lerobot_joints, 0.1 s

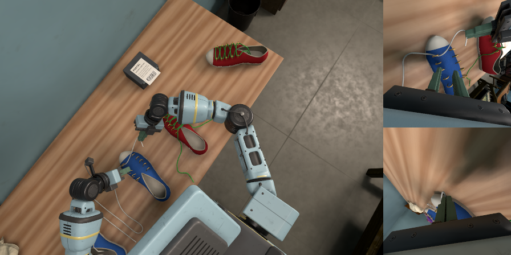R joints 109 46 -75 80 114 -69 71, 615 -191 53, 6 67 -74, -67 -52 -53, 1. L joints 125 13 -84 70 112 -76 21, 572 -45 112, -13 -48 -87, -54 -70 47, 26. Torso joints 312. Base. Camera 350 -181 1175, 10 -16 -98, -80 -60 1
{"right_j1.pos": 109.4, "right_j2.pos": 45.8, "right_j3.pos": -74.5, "right_j4.pos": 80.0, "right_j5.pos": 114.1, "right_j6.pos": -68.6, "right_j7.pos": 70.5, "right_grip.pos": 1, "left_j1.pos": 125.0, "left_j2.pos": 12.9, "left_j3.pos": -84.2, "left_j4.pos": 70.5, "left_j5.pos": 111.8, "left_j6.pos": -76.4, "left_j7.pos": 21.5, "left_grip.pos": 24, "t1.pos": 312.3, "forward.pos": 0.0, "left.pos": 0.0, "turn_left.pos": 0.0}

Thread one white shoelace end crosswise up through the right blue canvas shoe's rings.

{"right_j1.pos": 109.3, "right_j2.pos": 41.5, "right_j3.pos": -74.0, "right_j4.pos": 75.8, "right_j5.pos": 114.2, "right_j6.pos": -68.8, "right_j7.pos": 69.6, "right_grip.pos": 0, "left_j1.pos": 127.9, "left_j2.pos": 10.4, "left_j3.pos": -86.8, "left_j4.pos": 73.0, "left_j5.pos": 104.7, "left_j6.pos": -73.0, "left_j7.pos": 25.5, "left_grip.pos": 24, "t1.pos": 312.4, "forward.pos": 0.0, "left.pos": 0.0, "turn_left.pos": 0.0}
